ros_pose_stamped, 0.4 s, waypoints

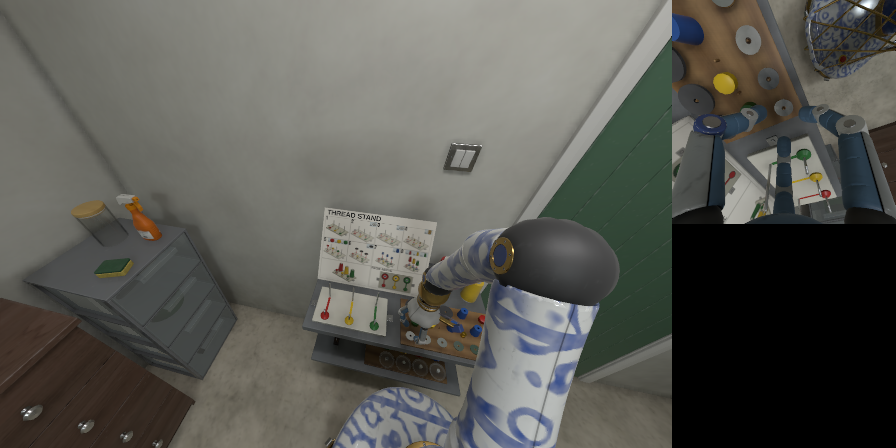R 408 35 75, -1 0 -100, -64 76 0, 42, tips 0 -31 146, 24 14 146, -24 14 146. Base. Camera 21 177 784, 73 23 -65, 30 -95 0
pose: {position: {x: 0.4085, y: 0.0353, z: 0.0748}, orientation: {x: 0.343, y: -0.939, z: 0.000, w: 0.006}}
gripper: {position: 0.0416}
thumb: {thumb_x: 0.0000, thumb_y: -0.0306, thumb_z: 0.1462}
index: {index_x: 0.0241, index_y: 0.0139, index_z: 0.1462}
middle: {middle_x: -0.0242, middle_y: 0.0139, middle_z: 0.1463}
base: {forward: 0.0000, left: 0.0000, turn_left: 0.000}

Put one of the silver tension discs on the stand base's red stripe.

pose: {position: {x: 0.4089, y: 0.0376, z: 0.0636}, orientation: {x: 0.343, y: -0.939, z: 0.000, w: 0.006}}
gripper: {position: 0.0439}
thumb: {thumb_x: 0.0000, thumb_y: -0.0297, thumb_z: 0.1463}
index: {index_x: 0.0258, index_y: 0.0149, index_z: 0.1471}
middle: {middle_x: -0.0258, middle_y: 0.0149, middle_z: 0.1471}
base: {forward: 0.0000, left: 0.0001, turn_left: 0.000}
